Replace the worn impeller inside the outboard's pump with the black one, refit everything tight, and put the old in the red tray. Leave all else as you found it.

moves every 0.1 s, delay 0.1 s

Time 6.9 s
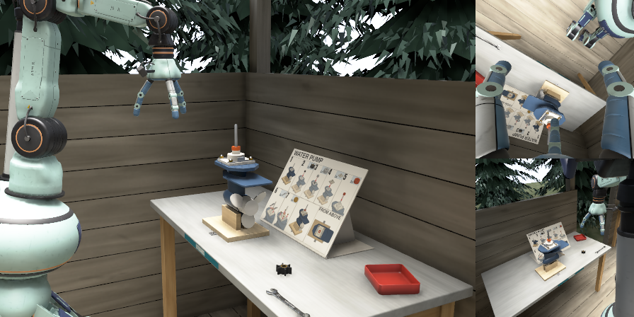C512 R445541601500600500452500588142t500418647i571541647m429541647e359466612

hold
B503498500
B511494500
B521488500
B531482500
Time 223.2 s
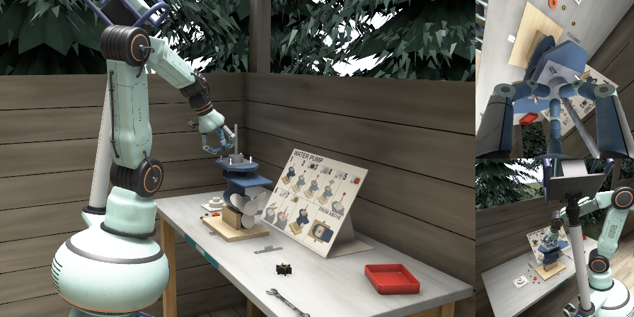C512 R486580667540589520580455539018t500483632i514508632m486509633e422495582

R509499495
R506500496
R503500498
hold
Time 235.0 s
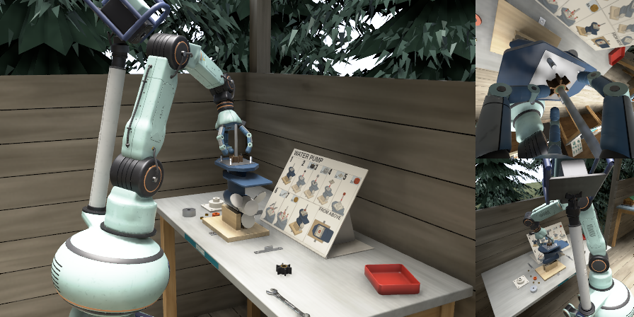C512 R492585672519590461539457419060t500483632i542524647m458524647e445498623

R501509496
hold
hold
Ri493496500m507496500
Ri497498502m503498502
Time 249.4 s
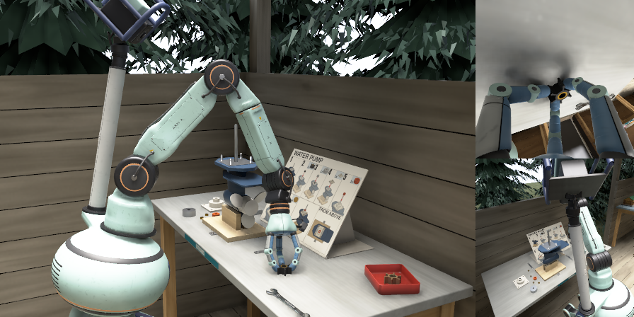C512 R529651582504590457508457410026t500483633i520512648m481511648e485518612

Ri494497499m506497499
Ri493497498m508496497
Ri494497498m509496496
R500499500
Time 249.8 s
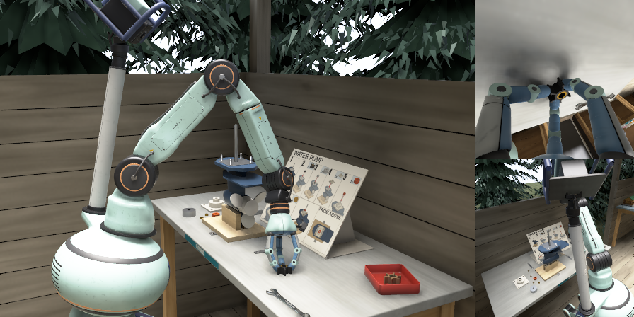C512 R529651582504590457508457410022t500483633i518510648m483509648e485518612

R500496500m509498496
R500491500m510499496
R500489500
R499487501
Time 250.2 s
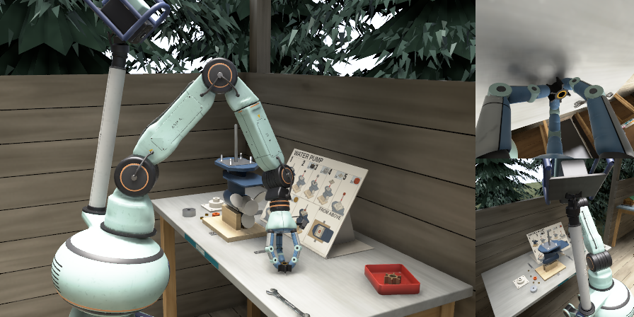C512 R529647582504590457508457410021t500483633i519509648m485509647e482516612

R498479506
R496469513
R493457520500499501500
R490447525500498501500
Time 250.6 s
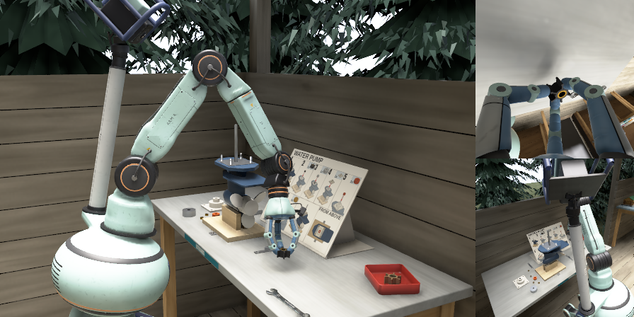C512 R528637586504590457508457410021t500483633i519509648m486509647e476511613

R488441528500498500500
R487440530500497501500
R487441531500496501500
R487442531501496501500
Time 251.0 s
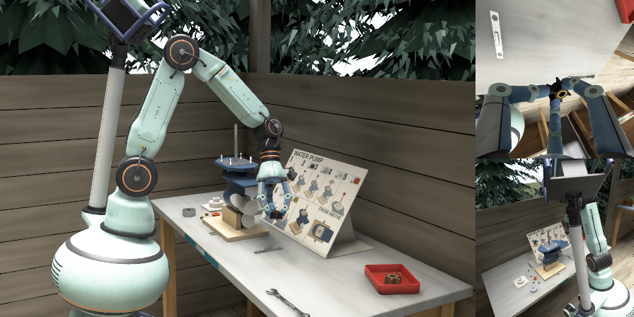C512 R523611599506590457513457411020t500483633i519509648m486509647e455500614

R486443533501496501500m501499500
R485444535500496501500m501498500
R484445536500495501500m502497500
R484447538500495501500m505498499
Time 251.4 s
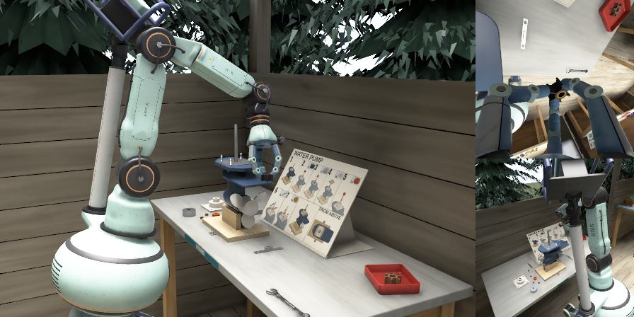C512 R516587613509591459519457411021t500483633i518509648m484508648e438495610

R482449540500495501500i495498498m508498497
R482452542500494501500m509500497
R481455546500494501500
R480459550500494501500
